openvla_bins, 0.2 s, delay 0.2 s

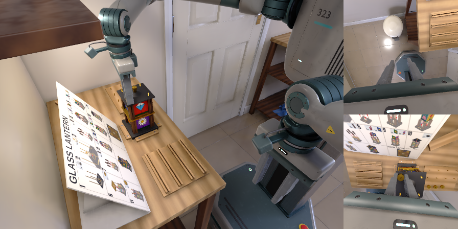R -153 -58 732, 1 75 66, -40 -60 69, 24. L 227 173 485, 1 75 66, -50 -57 65, 46. Base. Camera 630, -1 -75 -66

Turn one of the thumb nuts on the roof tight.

128 128 128 129 191 183 28 128 128 128 128 128 128 91 128 128 128
